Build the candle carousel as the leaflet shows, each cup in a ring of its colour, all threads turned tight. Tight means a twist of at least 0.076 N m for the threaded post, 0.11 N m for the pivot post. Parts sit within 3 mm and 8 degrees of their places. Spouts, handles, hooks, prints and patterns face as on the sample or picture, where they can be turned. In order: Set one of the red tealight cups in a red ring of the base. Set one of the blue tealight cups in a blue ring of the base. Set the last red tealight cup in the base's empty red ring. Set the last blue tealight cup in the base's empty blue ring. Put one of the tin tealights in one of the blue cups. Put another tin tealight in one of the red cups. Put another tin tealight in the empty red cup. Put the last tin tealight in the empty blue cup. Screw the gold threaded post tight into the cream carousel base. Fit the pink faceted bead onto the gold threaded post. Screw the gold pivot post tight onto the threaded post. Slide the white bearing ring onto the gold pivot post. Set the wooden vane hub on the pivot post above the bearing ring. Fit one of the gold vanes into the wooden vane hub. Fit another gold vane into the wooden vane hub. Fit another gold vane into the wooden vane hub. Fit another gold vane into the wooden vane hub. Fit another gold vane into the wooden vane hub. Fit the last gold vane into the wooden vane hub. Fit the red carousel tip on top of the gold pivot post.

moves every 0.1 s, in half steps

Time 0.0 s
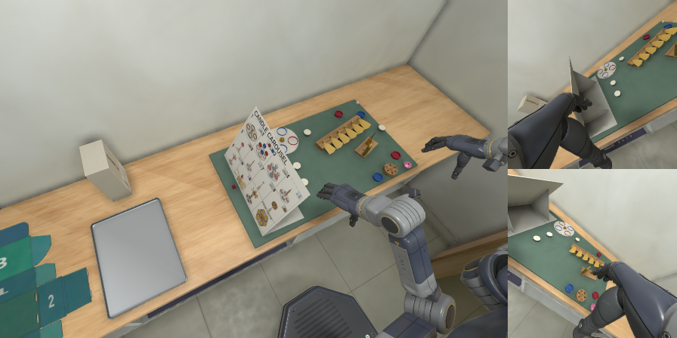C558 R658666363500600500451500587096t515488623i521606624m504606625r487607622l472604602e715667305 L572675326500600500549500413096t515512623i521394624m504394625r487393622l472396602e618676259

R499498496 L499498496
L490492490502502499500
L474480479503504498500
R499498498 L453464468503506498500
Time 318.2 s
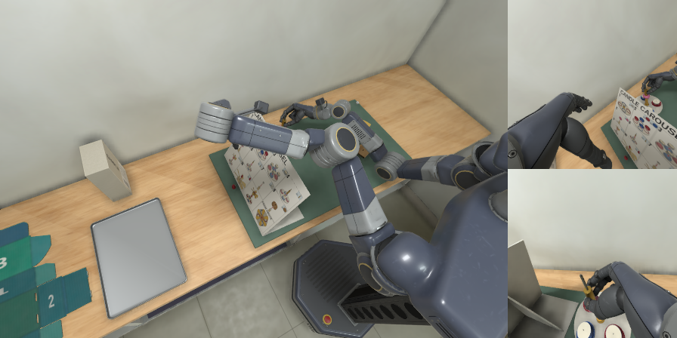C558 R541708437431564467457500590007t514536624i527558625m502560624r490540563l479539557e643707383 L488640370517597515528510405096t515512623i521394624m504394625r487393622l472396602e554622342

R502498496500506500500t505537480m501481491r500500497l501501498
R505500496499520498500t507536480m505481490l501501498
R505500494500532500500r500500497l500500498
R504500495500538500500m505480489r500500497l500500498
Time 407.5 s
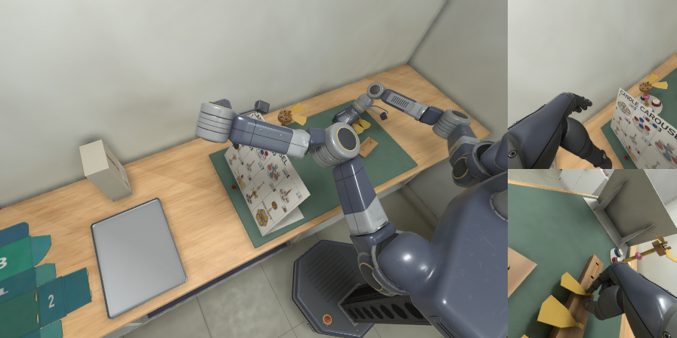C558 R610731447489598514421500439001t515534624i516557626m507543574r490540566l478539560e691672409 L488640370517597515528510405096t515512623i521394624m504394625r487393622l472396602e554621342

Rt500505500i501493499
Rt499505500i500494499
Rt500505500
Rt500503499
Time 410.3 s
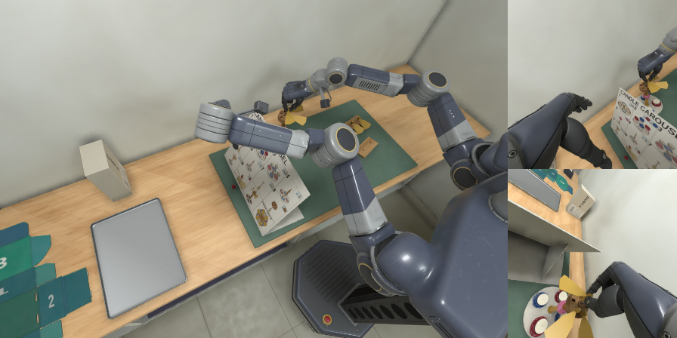C558 R540682431495598517400494505000t515538624i517553626m507545563r490543556l478542550e646635413 L488640370517597515528510405096t515512623i521394624m504394625r487393622l472396602e554622342

R498520497501502502500
R503510498
R503502498
hold
hold
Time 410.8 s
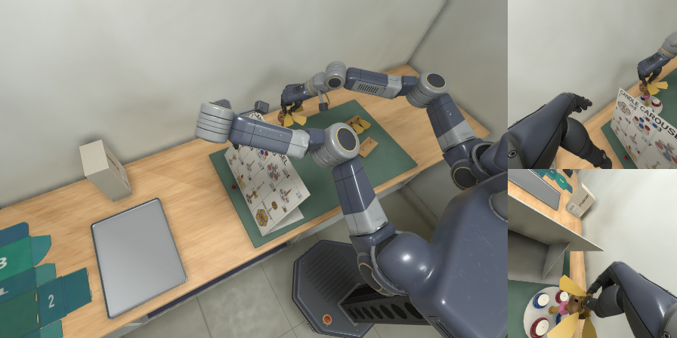C558 R539684431494598518400493505000t515538624i517553626m507545563r490543556l478542550e646637413 L488640370517597516528510405096t515512623i521394624m504394625r487393622l472396602e554622342

hold
hold
hold
R504500499
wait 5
Rt502510497i501490497
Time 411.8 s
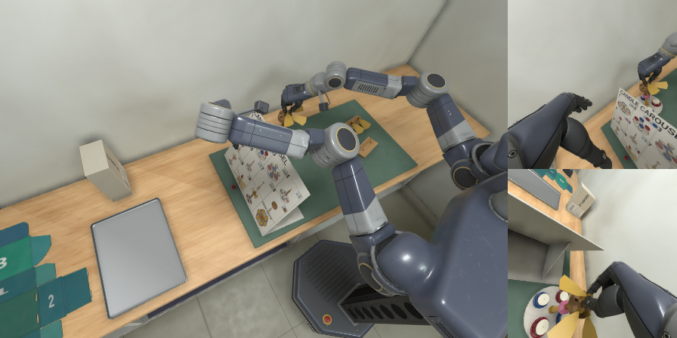C558 R540684431494598518400493505000t515538624i517553626m507545563r490543556l478542550e646637414 L488640370517597515528510405096t515512623i521394624m504394625r487393622l472396602e554622342

hold
hold
hold
R503508498500494500500
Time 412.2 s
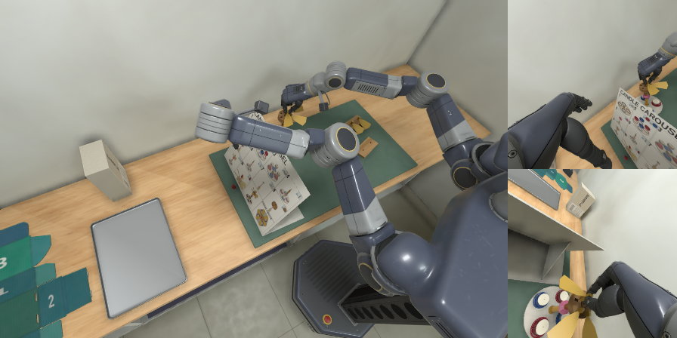C558 R540684431494598518400493505000t515538624i516553626m507545563r490543556l478542550e646637414 L488640370517597515528510405096t515512623i521394624m504394625r487393622l472396602e554622342

R505516496500488500500
R504512499
R502506499
R500502497
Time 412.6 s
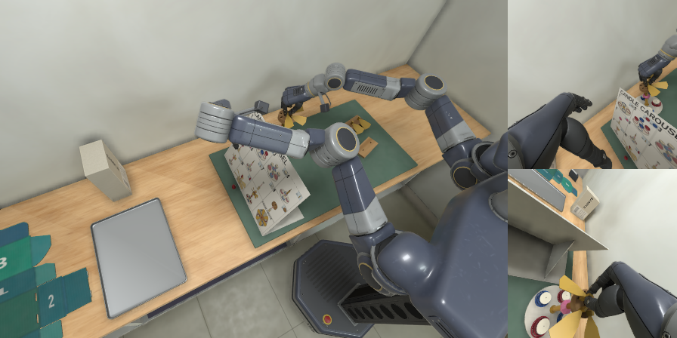C558 R540687432493598517400493500000t515538624i516553626m507545563r490543556l478542550e647640414 L488640370517597515528510405096t515512623i521394624m504394625r487393622l472396602e554622342

R502504496
R503506498
R502508499
R502508499
